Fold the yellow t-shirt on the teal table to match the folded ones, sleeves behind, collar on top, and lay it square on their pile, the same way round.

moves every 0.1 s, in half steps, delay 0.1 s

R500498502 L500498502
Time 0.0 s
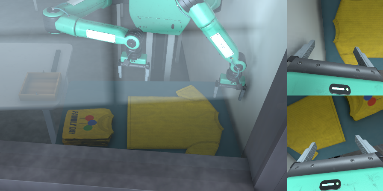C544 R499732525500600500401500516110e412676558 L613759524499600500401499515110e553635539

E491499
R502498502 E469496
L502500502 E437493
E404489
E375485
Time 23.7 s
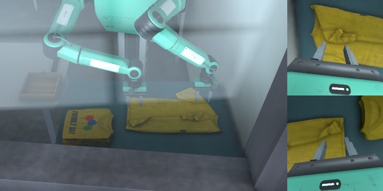C544 R500773520500599490400500499049e411697540 L586773531500599489400500499050e515660527

hold
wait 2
L497500504
hold
hold
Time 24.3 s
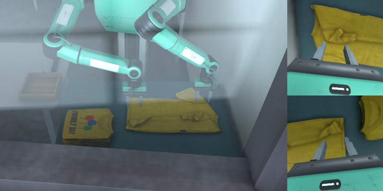C544 R500773520500599490400500499049e411697540 L586773531500599489400500499050e514661527

hold
R499502496508500501500 L497502495508500499500
R499506490516500500500 L496504489514500500500
R500510484522500499500 L494508485520500501500e500498500
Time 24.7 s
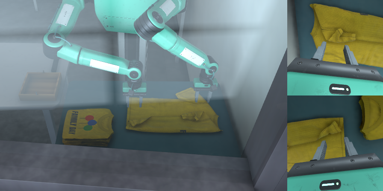C544 R500773520500600493400499499049e411698540 L586774531500600493400500499050e514661527

R502512484524500500503 L496512485522500499500e496508499
R502514484528500500500 L494516485526500500500e498520498
R500516484530500500500 L494518485528500500500
R501518482532500501500 L494518485530500500500
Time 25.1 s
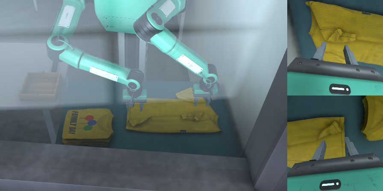C544 R500776516500599512400500499052e415701541 L585777527499599510400499498050e514662527

R500520484534500501500 L494520487532500501500
R500522488534500501500 L493522491532500501500
R500522488532500501503 L495524493530500500500
R499524490532500501500 L495526495529500498500
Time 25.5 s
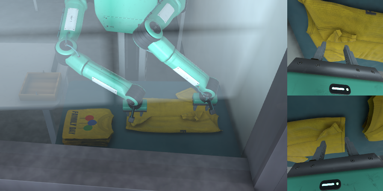C544 R501781512499593536400500499052e424707541 L584781524499595533400499498050e513671526

R499524492530500500500 L496526497528500500500
R501526496528500500500 L496526499526500500500
R501524496524500500500 L496524499522500501500
R501522496522500501500 L496522501518500501500
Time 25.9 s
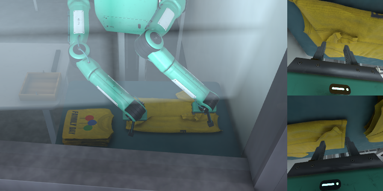C544 R501786510499583556400500499055e437713544 L583787524499586551400500499050e515682525

R498516500518500501500 L498516502516500500500
L498510502
hold
L496498501500500500500
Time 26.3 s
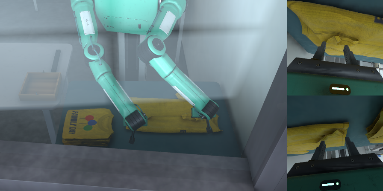C544 R502789510499576564400500499055e453715548 L583791523499581559400500499050e517689525

hold
R497498504500500500500 L500498502
hold
hold
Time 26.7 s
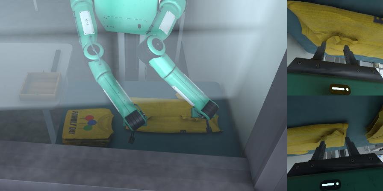C544 R501789509499577564400500499055e453715548 L583791523499581559400500499050e517689525

hold
hold
R497496506
R497496508 L500496502
hold
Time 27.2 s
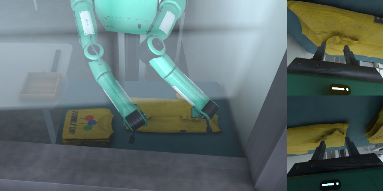C544 R501789510499577564400500499055e453715548 L583791523499581559400500499050e517689525

hold
hold
R499504508 L497504506
R499510510 L497512508500500500497
R498518514 L499518510e510510498
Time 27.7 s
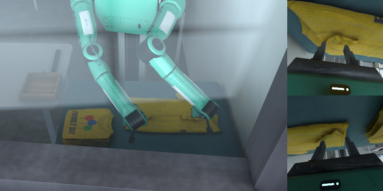C544 R501790510499577564400500499055e452716548 L583791524499581559400500499050e517689525

R500520514 L501520510
R500522516 L501520510
R502522514 L498522512500500500497
R500520514 L497518510
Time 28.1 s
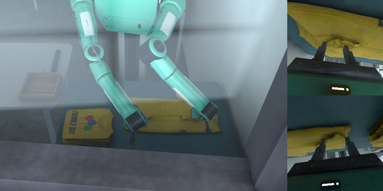C544 R502794512499577564400500499055e453718549 L583795525499581559400500499047e519692525

R500514512 L499516510
R499506510 L499508506
hold
hold
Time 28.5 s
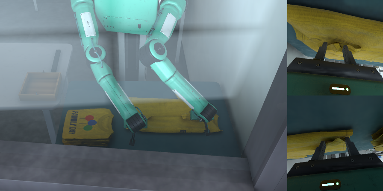C544 R502798513499577564400500499055e454720550 L583799527499581559400499499044e519694525

R497496504500500500489 L498496502498500500493
hold
L500498502
hold
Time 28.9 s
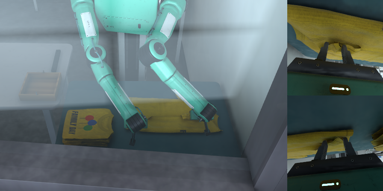C544 R502798513499577564400500499044e455720550 L582799527499581558400499499037e519694525

R497498506500500500490 L500498502500500500493
hold
R499496504500500500492 L498498502500500500493
R499496504
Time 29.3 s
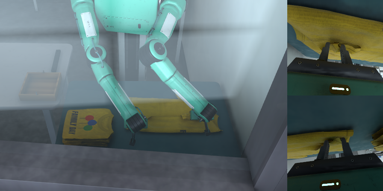C544 R502798514499576564400500499034e455720550 L583799527499581559400499499030e519694525

R501496504500500500490 L496498501500500498490
R499498506498500500491 L496496501500500498490
R499496506498500500492 L496496501500500500495
hold
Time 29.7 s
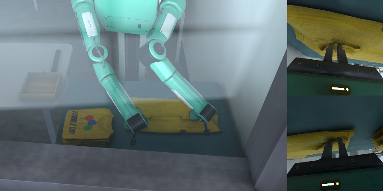C544 R503798514499577564400500499017e456720551 L582799527499581559400500499013e518694525

R497496504500500500491 L497498504500500500495
hold
hold
L498498502
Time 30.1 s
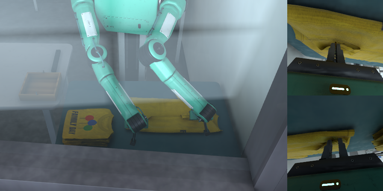C544 R503798513499577564400500499017e456720551 L582799527499581559400500499003e518694525

R497498506500500500495
hold
hold
hold
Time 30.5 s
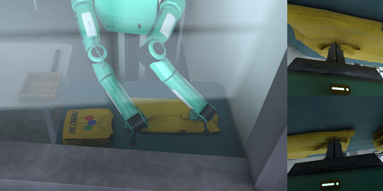C544 R503798513499577564400500499002e456720551 L582799527499581559400500498003e518694525

hold
hold
R498490502496500499500 L497486495498500500500
R496484499494500499500 L498476490496500499500
R494482497492500499500 L496468485494500501500
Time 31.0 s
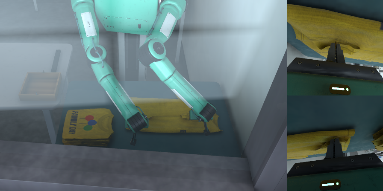C544 R503797513499578563400500498002e455720550 L582797526499581558400500499003e518694525

R497482495490500499500 L496468485494500501500
R499482494488500500500 L497466481492500499500
R497482491488500500500 L497464479492500499500
R498482490488500498500 L495462477492500499500
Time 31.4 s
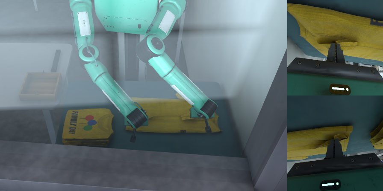C544 R503794512499582557400500498002e447718547 L581791522499584554400500498003e516688525

R498482490488500498500 L496464475492500501500
R499482490488500500500 L496464471492500501500
R498484486486500500500 L498464469492500501500e502472498
R499486482484500500500 L497466465490500499500e505472497
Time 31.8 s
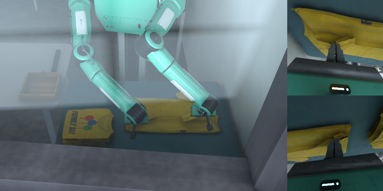C544 R503791509499587550400500498002e441715545 L581784516499587549400500498003e515682525

R497490481484500500500 L496468461488500500500
R497492477484500500500 L495470453486500500500
R498490469484500500500 L497466441484500500500
R501492466482500499500 L495468437484500500500
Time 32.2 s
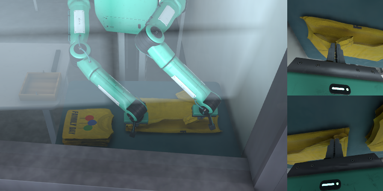C544 R502789503499592540400500498002e438712543 L580778507499591541400500498003e515676525

R501494466482500499500 L498470435484500500500
R499494467482500499500 L497474441484500500500
R500494472482500499500 L495478449482500499500
R499496482480500499500 L497486465480500499500
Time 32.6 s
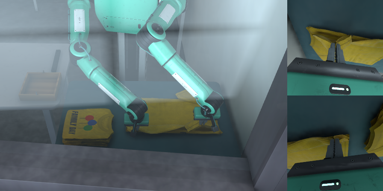C544 R503788496499596528400500498002e438709543 L580772493499595531400500498003e516673525

R499496492478500499500 L498492484478500499500e500476502
R498496500476500498500 L498498502476500500500e493474505
R497494506474500498500 L498500514474502500500
R496496512474500498500 L496504526474502500500
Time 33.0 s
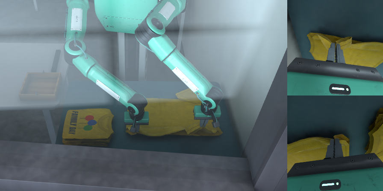C544 R503788494500599512400500498002e433707541 L580771490499599515400499498003e515667526

R498496516474500500500 L497504532472500500500
R498498516476500500500 L499506536472500500500
R499496518476500498500 L501506536474500498500
R497498518476500498500 L498508538476500500500
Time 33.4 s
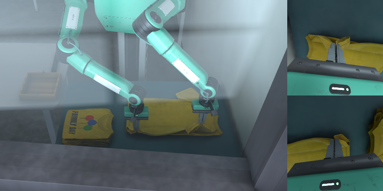C544 R503788496500600494400500498002e425703540 L580773496499600495400499499003e513661528

R497498518474500498500 L496512538475500502500
R498500516474500500500 L498516540475500502500
R499502518476500498500 L500520540475500502500
R497504518476500498500 L500522542475498502500
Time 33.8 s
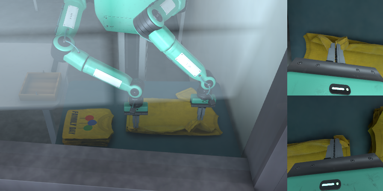C544 R503788500500597475400500498002e420701540 L579776504499597478400498499003e513658528

R497506518476500500500 L500524542475498502500e501538492
R497504518478500501500 L498524540478500501500e503544492
R499504518480500499500 L501524536478500501500
R498504516480500499500 L501522533479500503500
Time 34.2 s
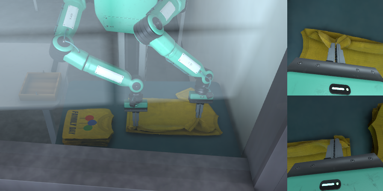C544 R502789503501592460400500498002e419701540 L580781512498592462400497499003e514666527

R498506516482500501500 L500522530481500503500
R498506514484502500500 L500520530483500504500
R498506514484500500500 L500520528485500504500
R498506514484500500500 L500522526488498502500
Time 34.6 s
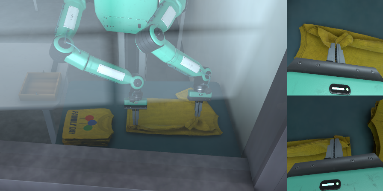C544 R502791506501586449400500499002e419703541 L580786518496586450400494499003e516676525

R500504512486500500500 L501522522488498502500
R498506512488500500500 L499520520487500504500
R498506512488500500500 L499518520487500504500
R498504512488500500500 L499516518490500502500
